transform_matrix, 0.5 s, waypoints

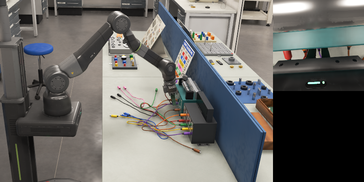R 699 151 897, 24 1 -97, 7 -100 0, 13. Base. Camera 420 -1662 1786, 3 91 -41, 100 -2 3
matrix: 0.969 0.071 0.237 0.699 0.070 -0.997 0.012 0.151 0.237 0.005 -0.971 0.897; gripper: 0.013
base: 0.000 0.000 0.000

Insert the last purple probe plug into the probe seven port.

matrix: 0.968 0.070 0.241 0.690 0.069 -0.998 0.011 0.150 0.241 0.006 -0.971 0.895; gripper: 0.000
